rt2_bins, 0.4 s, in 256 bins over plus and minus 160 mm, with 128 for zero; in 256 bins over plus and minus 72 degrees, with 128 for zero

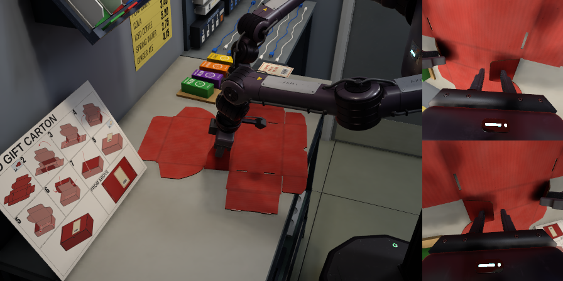R 602 -212 50, 27 27 -92, 20 92 33, 36. L 637 -53 50, 13 -37 -92, 20 92 -34, 36. Base. Camera 727 1039 891, -5 -80 -60, -100 6 -1

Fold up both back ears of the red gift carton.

0 129 133 112 137 126 128 173 126 122 112 120 129 128 172 128 128 128
